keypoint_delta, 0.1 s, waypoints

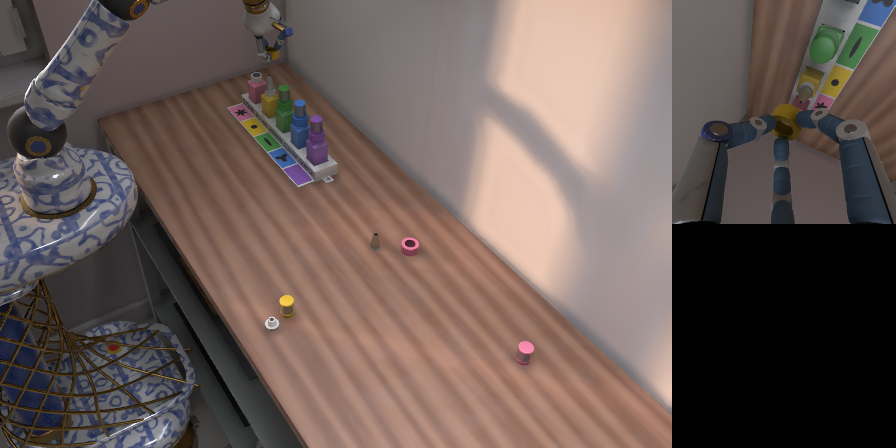R -161 878 1581, 12 93 35, -94 22 -27, 25, tips 0 -18 145, 21 11 146, -18 7 145. Base. Camera 1110, 0 69 73, 100 -1 0

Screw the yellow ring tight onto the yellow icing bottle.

R494537508489502497515496505t500518491i472485483m526489484 B500500500
